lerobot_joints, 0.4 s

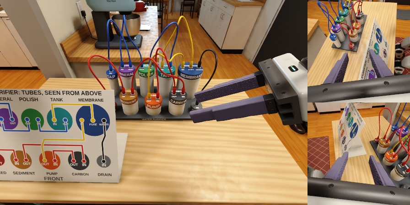R joints 43 51 -12 134 101 -80 0, 370 -97 296, 24 79 -56, 93 -35 -9, 60. L joints 91 65 -43 62 114 -114 -55, 474 415 385, 24 -68 -70, -94 -34 1, 60. Torso joints 374. Base. Head 0 43. Camera 153 0 508, 73 0 -68, 0 -100 0
{"right_j1.pos": 43.0, "right_j2.pos": 51.4, "right_j3.pos": -12.0, "right_j4.pos": 133.5, "right_j5.pos": 101.0, "right_j6.pos": -80.2, "right_j7.pos": -0.1, "right_grip.pos": 47, "left_j1.pos": 91.1, "left_j2.pos": 65.2, "left_j3.pos": -43.3, "left_j4.pos": 61.6, "left_j5.pos": 114.1, "left_j6.pos": -113.9, "left_j7.pos": -54.8, "left_grip.pos": 47, "t1.pos": 373.9, "forward.pos": 0.0, "left.pos": 0.0, "turn_left.pos": 0.0, "pan.pos": 0.0, "tilt.pos": 43.0}

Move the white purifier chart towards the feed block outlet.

{"right_j1.pos": 43.9, "right_j2.pos": 51.8, "right_j3.pos": -11.9, "right_j4.pos": 133.5, "right_j5.pos": 101.6, "right_j6.pos": -81.0, "right_j7.pos": 0.2, "right_grip.pos": 47, "left_j1.pos": 91.2, "left_j2.pos": 65.2, "left_j3.pos": -43.3, "left_j4.pos": 61.7, "left_j5.pos": 114.1, "left_j6.pos": -113.9, "left_j7.pos": -54.8, "left_grip.pos": 47, "t1.pos": 373.9, "forward.pos": 0.1, "left.pos": 0.0, "turn_left.pos": 0.0, "pan.pos": 0.1, "tilt.pos": 43.0}
